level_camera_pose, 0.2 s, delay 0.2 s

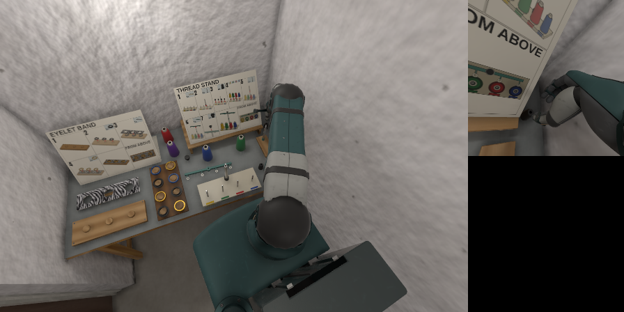R 188 910 812, -4 100 3, 20 -3 98, 34, tips 15 22 125, 21 72 125, 4 71 125. Base. Camera 1021, 0 86 52, 100 0 0
R547727453496600503520497598034t500500500i500500500m500500500 B500500500

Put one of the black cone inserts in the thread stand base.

R549735455500600500515500599034
